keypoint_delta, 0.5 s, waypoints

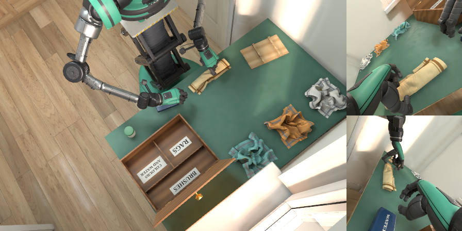R -125 1344 576, 37 92 10, 88 -38 29, 16, tips 15 31 124, 24 62 125, 6 62 125, -10 40 66, -22 39 60. L 19 1356 736, -1 100 3, -59 -3 81, 32, tips 16 -14 108, 16 -79 109, 6 -44 74, -10 -40 66, -22 -39 59. Base. Camera 2203, -11 93 34, 99 12 0

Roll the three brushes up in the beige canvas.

R500500499496502499504499502t500500500i500499500m500501500r500500499l500500500 L496496503507501490501499498t500500500i500500500m500500500r500500499l500500499 B500500500
